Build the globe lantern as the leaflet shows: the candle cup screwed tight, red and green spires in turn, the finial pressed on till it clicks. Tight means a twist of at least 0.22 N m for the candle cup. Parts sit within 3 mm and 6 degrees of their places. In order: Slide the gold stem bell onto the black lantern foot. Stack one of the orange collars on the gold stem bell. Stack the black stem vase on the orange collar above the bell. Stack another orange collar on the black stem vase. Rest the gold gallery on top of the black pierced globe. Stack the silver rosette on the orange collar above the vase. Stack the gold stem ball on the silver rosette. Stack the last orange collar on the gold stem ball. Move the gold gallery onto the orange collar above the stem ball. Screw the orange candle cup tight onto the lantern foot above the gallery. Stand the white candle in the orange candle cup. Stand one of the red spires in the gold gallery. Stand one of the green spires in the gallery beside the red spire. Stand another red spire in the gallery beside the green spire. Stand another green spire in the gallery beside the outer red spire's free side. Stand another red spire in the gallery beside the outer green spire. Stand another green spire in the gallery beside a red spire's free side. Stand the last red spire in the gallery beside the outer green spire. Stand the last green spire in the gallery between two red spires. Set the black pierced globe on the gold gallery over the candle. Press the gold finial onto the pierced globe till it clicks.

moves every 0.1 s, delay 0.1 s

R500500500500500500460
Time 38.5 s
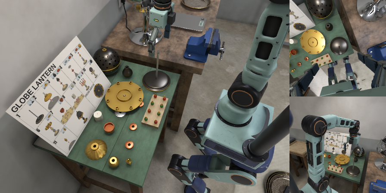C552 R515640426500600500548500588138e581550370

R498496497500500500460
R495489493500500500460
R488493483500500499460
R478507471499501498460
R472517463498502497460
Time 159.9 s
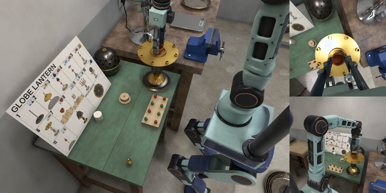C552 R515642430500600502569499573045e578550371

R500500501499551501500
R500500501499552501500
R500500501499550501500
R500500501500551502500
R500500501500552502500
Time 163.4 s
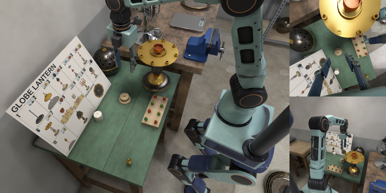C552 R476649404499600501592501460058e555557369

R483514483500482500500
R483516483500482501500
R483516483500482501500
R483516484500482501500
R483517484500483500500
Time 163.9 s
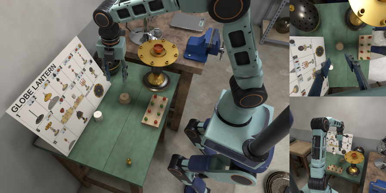C552 R465658393498600500600502497058e547561368

R483518483499482500500
R483518483500482501500
R483520483500482501500
R482521483500482501500
R481524482500482501500
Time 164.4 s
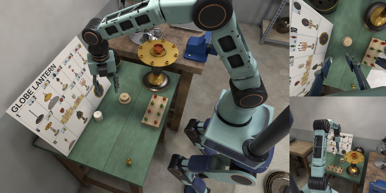C552 R456669384498600500595502531058e537567368

R480525480500482500500
R480525480500484500500
R481524481500487501500
R485518486500491501500
R490512491
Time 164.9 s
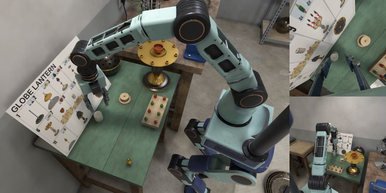C552 R446681375499600500584501555058e526576366

R495506496
hold
hold
hold
R501506500500500500496
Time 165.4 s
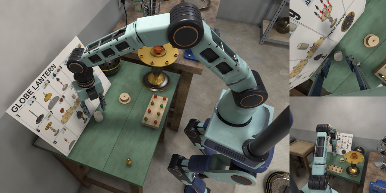C552 R444683373499600500583501556058e525577366

R501512500
R501516500
R500517500501500499500
R500514500
R500509500
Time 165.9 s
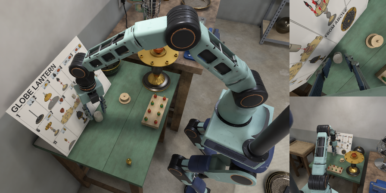C552 R444691373500600500583500556054e522580365

R501504500
hold
hold
hold
R500500500500499500479
hold
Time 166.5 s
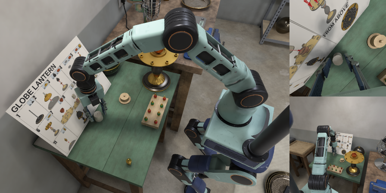C552 R444692373500600500583500556054e522580365

hold
hold
hold
hold
R500495500500501500496
R501486501
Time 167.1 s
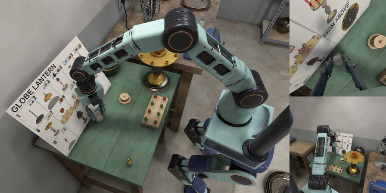C552 R444692373500600500582500557036e522580365

R506476506
R515468513
R522464518
R526462521
R527462522
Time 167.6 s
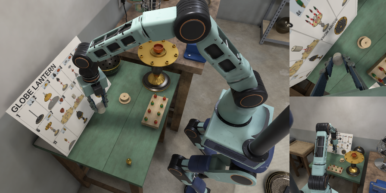C552 R452676379499600500583501556036e534569368

R526462522
R526462523
R527462523
R528464523
R529465525
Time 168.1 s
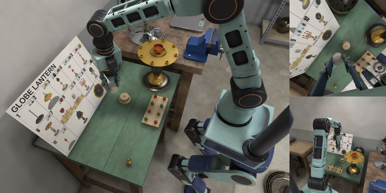C552 R468653393499600500583501556036e551559370

R530469526
R531472527
R534475529
R536477530
R535482530
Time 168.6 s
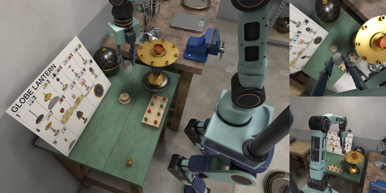C552 R485639406499600500583501556036e567553371

R536486531
R537488532
R537491531
R534494529
R529495525
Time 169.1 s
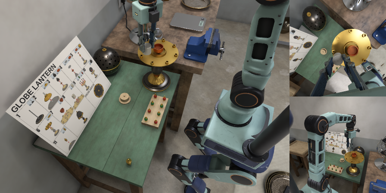C552 R506632423499600500583500556036e577550371

R521496518
R515498513
R509499508
hold
hold
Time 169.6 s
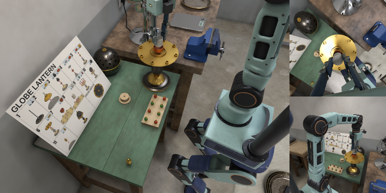C552 R515631431500600500583500556036e579550371

hold
R500504500
R500508499
R500510499
R500510500
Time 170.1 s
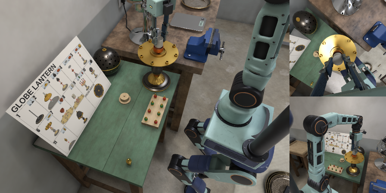C552 R515633430500600500583500556036e579550371

R500509500500499500500
R500508500
R500505500
R500502500
hold
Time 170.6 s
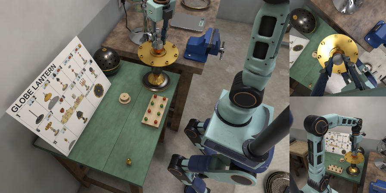C552 R515637430500600500582500557036e579550372

hold
R500500500500500500515
R500500500500500500513
hold
hold
hold
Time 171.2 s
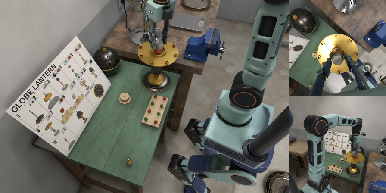C552 R515637430500600500582500557049e579550372

hold
Re497500496
hold
Re496500496
hold
Re496501496
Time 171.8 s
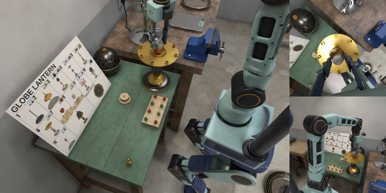C552 R515637430500600500582500557049e577550370

hold
Re495501494
R500500501
Re493501493
Re491501491
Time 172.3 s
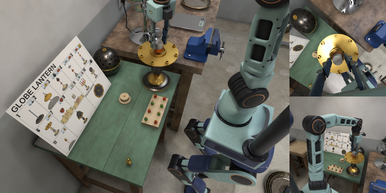C552 R515637431500600501582500557049e574551367

R499501499e490501490
R500501500e489502490
Re486503488
Re483504486
Re480506484
